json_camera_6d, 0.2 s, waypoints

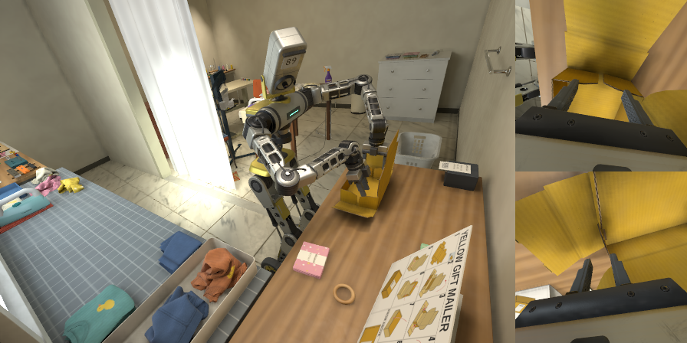R 450 79 1022, 45 82 36, 56 -57 60, 33. L 583 -32 1220, 16 85 51, 80 19 -57, 79. Base. Camera 773, -15 -84 -52
{"right": {"position": [0.450, 0.079, 1.022], "rotation": [-0.691, 0.072, 0.719, 0.561, -0.573, 0.597], "gripper": 0.033}, "left": {"position": [0.583, -0.032, 1.220], "rotation": [0.577, -0.498, 0.647, 0.801, 0.194, -0.566], "gripper": 0.079}, "base": [0.000, 0.000, 0.000]}

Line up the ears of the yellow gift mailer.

{"right": {"position": [0.401, 0.090, 0.983], "rotation": [-0.631, 0.088, 0.771, 0.537, -0.667, 0.516], "gripper": 0.043}, "left": {"position": [0.583, -0.023, 1.228], "rotation": [0.566, -0.502, 0.654, 0.810, 0.189, -0.556], "gripper": 0.079}, "base": [0.000, 0.000, 0.001]}
